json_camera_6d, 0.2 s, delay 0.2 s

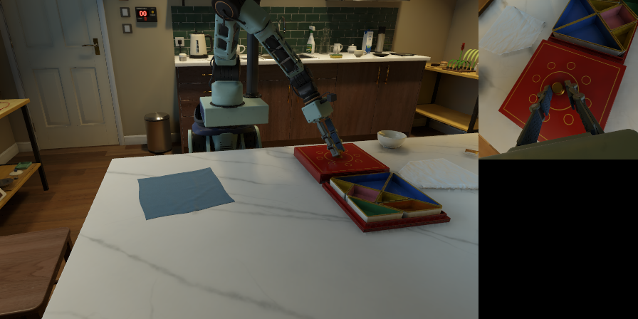R 345 -39 1127, 45 89 0, -63 32 -71, 34. Base. Camera 477, 0 -92 -40
{"arm": {"position": [0.345, -0.039, 1.127], "rotation": [0.632, -0.314, -0.708, -0.632, 0.319, -0.706], "gripper": 0.034}, "base": [0.000, 0.000, 0.000]}

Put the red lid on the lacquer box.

{"arm": {"position": [0.344, -0.039, 1.127], "rotation": [0.632, -0.314, -0.708, -0.632, 0.320, -0.706], "gripper": 0.000}, "base": [0.000, 0.000, 0.000]}
